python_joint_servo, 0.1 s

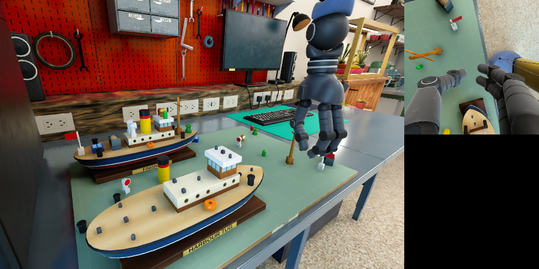R joints 121 59 -129 125 -75 10 -16, 572 -387 972, -9 -2 -100, -97 22 9, 22, tips 0 -23 177, 15 22 178, -15 21 178. Torso joints 717. Camera 300 76 1174, 82 -44 -36, -47 -88 3
arm.servo_j([2.105, 1.025, -2.249, 2.188, -1.310, 0.168, -0.274])
arm.gripper.move(0.022)
arm.move_thumb(0.000, -0.023, 0.177)
arm.move_index(0.015, 0.022, 0.178)
arm.move_middle(-0.015, 0.021, 0.178)
torso.move(0.717)

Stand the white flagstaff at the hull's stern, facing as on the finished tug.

arm.servo_j([2.108, 1.078, -2.266, 2.137, -1.341, 0.148, -0.352])
arm.move_thumb(0.000, -0.023, 0.176)
arm.move_index(0.015, 0.021, 0.178)
